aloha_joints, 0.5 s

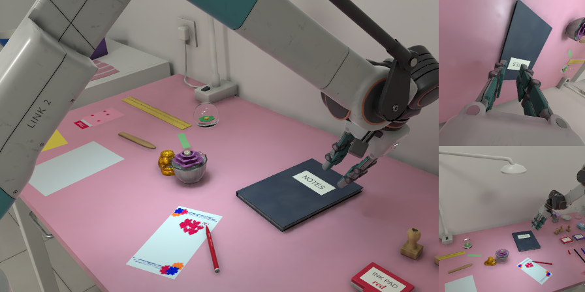R joints 59 46 130 31 96 -12, 491 -506 842, 38 35 -85, 60 61 52, 30. Torso joints 11. Camera -336 -395 1351, 87 13 -48, 10 -99 -8
[1.023, 0.806, 2.270, 0.540, 1.668, -0.215, 0.25, 0.011]

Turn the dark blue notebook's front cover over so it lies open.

[1.058, 0.917, 2.298, 0.602, 1.663, -0.135, 0.25, 0.011]
